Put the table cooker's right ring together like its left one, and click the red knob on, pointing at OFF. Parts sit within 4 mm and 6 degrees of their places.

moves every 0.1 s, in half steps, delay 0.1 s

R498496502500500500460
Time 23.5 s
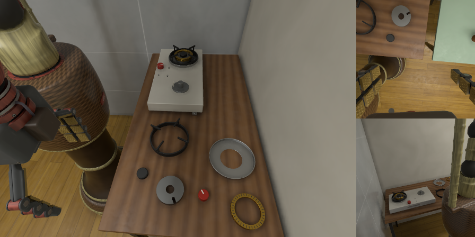C550 R447578285500600500506500400132e400441351

R505500505500500500460
R519508509500500500460
R544520515
R568534520500500500460
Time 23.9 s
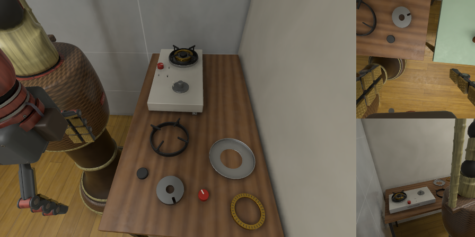C550 R451579286500600500506500400126e401441350

R583544524500500500460
R587548525498500498460
R587548527498500498460
R585550527500500498460
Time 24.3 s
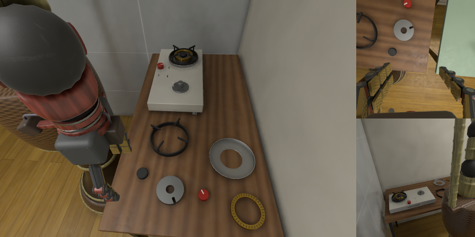C550 R467588290499600500506500400096e413448346

R585550527500500498460
R585552527500498498460
R585552527500498498460
R585554525500500498465
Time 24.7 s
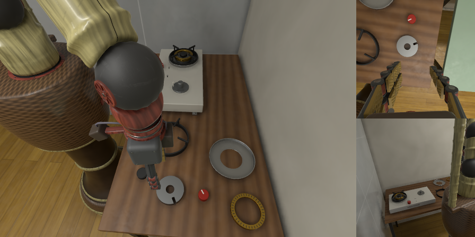C550 R488601296499600500507500400054e427457343

R585554525
R585556525
R583556524
R583556524
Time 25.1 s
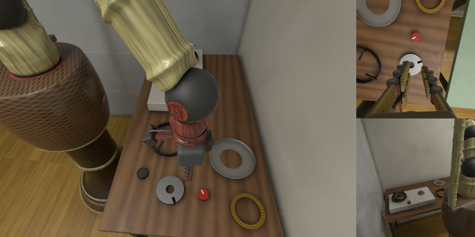C550 R507614301499600500506500400024e441470342

R583556524
R581558524
R581560524
R582560522
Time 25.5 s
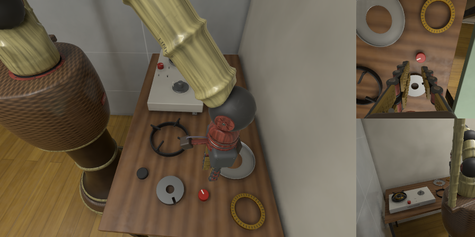C550 R526627306499600500506500400024e455485343

R580562522
R578564522
R572568521
R566570520
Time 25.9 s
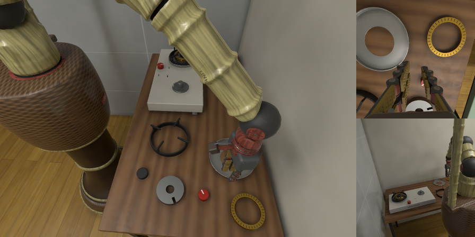C550 R543642311499600500506501400024e466505344

R546562515
R523546507
R508522501499500496500
R498506500
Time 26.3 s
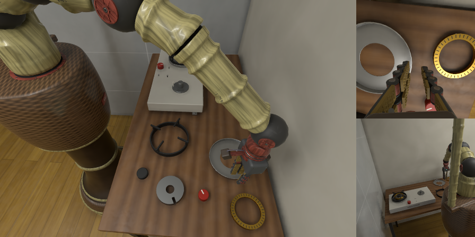C550 R552655313499600500506500400024e472523346

hold
R498496502
hold
hold
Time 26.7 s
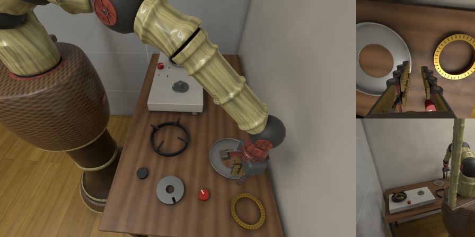C550 R552655313500600500506500400024e472524346

hold
R493492503
hold
R495492503
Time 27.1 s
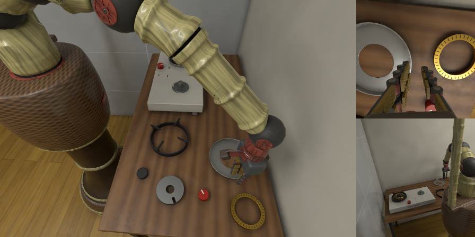C550 R552655313500600500506500400024e472523346

hold
hold
R506508511
R513520518
R512536518
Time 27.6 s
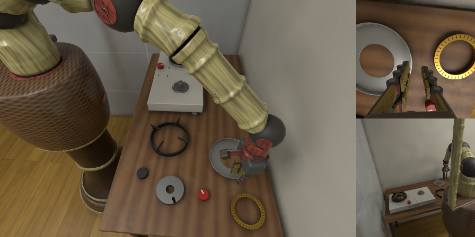C550 R553655314500600500506500400024e473524346

R504544511500500500476
R499538506
R498522502
hold
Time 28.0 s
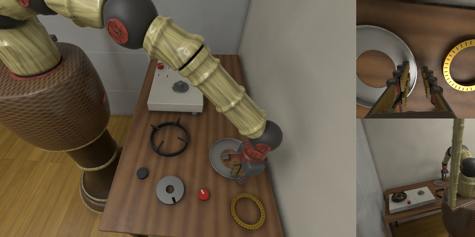C550 R555665316499600500506500400024e474534348

R495498503
hold
hold
R498496502
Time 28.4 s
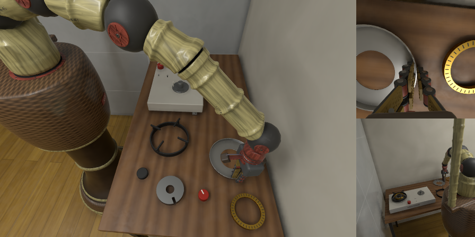C550 R555666316500600500506500400005e474535348

hold
R498494502
R498480502
R495462505
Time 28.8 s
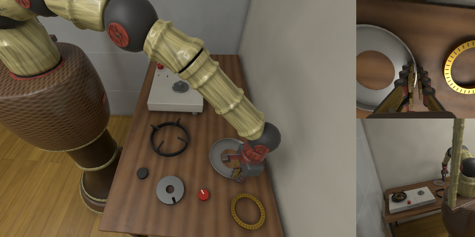C550 R555666316500600500507500400005e474535348

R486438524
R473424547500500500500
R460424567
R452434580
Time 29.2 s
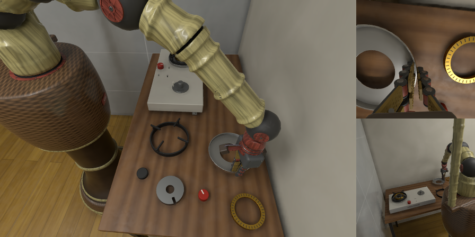C550 R552656321501600499506499400005e473520351

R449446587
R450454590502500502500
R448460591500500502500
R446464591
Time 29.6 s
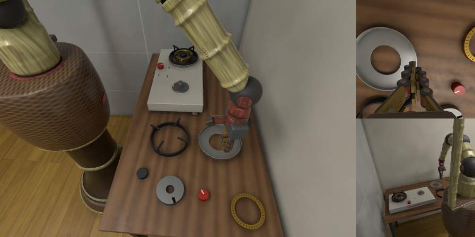C550 R542644339501600499506499400000e469500360

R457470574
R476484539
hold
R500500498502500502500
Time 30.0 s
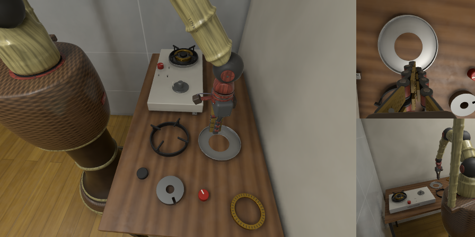C550 R534638354501600498506498400000e465489369

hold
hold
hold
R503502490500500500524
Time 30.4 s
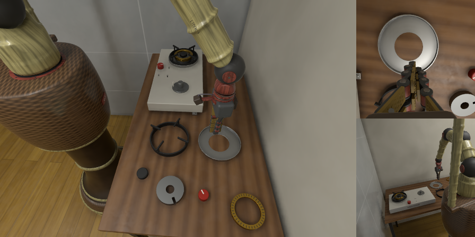C550 R534639353500600499506499400000e465490368

R514510476
R527524455
R535536438502500498500
R536550433
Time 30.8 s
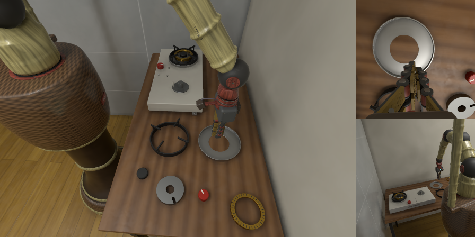C550 R538641348500600499506499400002e467495365

R533554440
R519548464500500498500
R506532489
R498514502
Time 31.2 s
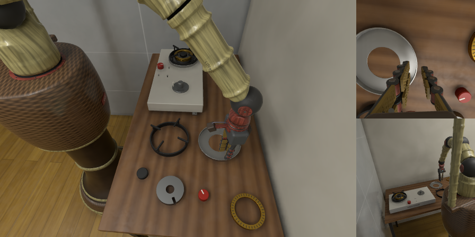C550 R545653336499600501506501400024e472510358

hold
hold
hold
R498512500
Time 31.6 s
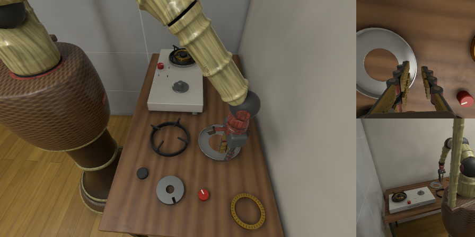C550 R545655336500600500506500400024e472511357

R498526502
R495536503
R500536502500500500476
R498530502
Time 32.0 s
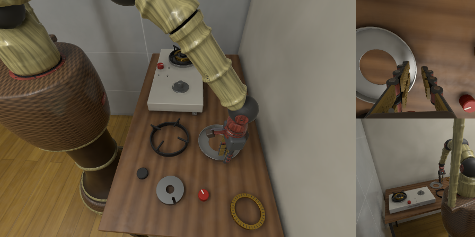C550 R545661336500600500506500400024e473516357

R498518502
R498506502
hold
hold
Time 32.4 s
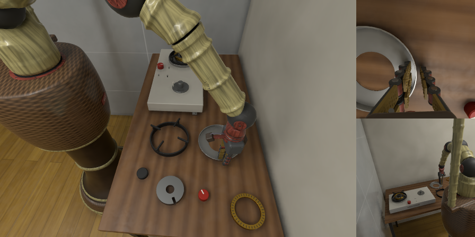C550 R545666336500600500506500400014e474521357

hold
hold
R498480502
R497462504
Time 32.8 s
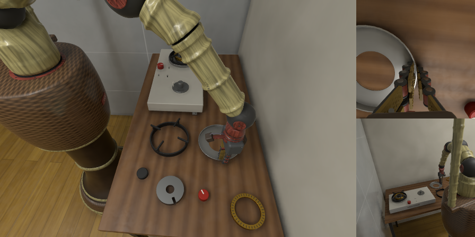C550 R545666336500600500506500400005e474521357

R492432513
R482412528500500500500
R473408545
R465418562
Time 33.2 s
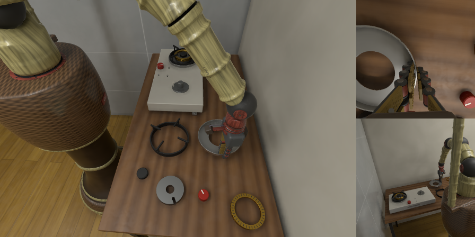C550 R543655338501600499506499400004e471508359

R459430573
R456440578500500502500
R452448582
R451454586
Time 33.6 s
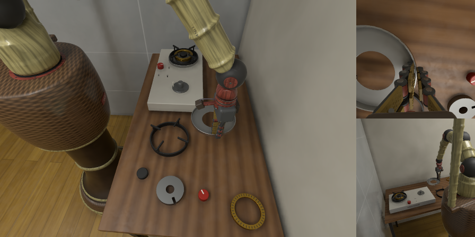C550 R535640353501600498506498400004e465491368

R448460589502500502500
R448464589
R448470589500500502500
R448474589
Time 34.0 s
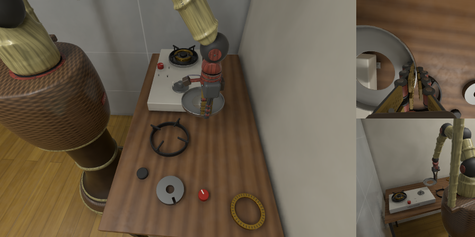C550 R525632371501600498506497400004e459479379

R446478591
R448482591
R448488589502500502500
R446496589
